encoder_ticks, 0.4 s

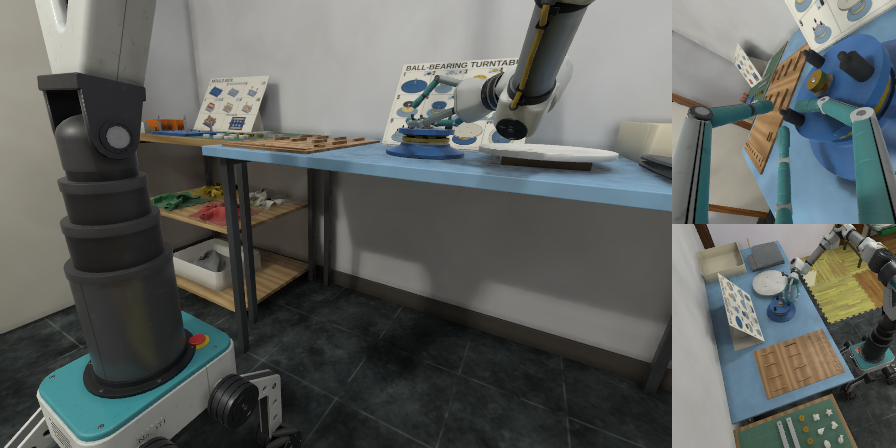R joints 114 89 -146 97 13 52 -133, 554 -344 879, 50 85 -19, -8 -17 -98, 32, tips 0 -22 200, 19 11 200, -20 11 200. Torso joints 248. Base. Camera -246 -604 879, 81 49 -33, 52 -85 2
3345,3064,388,3157,2199,2638,533,32,0,-22,200,19,11,200,-20,11,200,248,0,0,2048

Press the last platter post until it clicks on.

3337,3156,628,3225,1670,2531,1099,32,0,-22,200,20,12,200,-20,11,200,250,0,0,2048
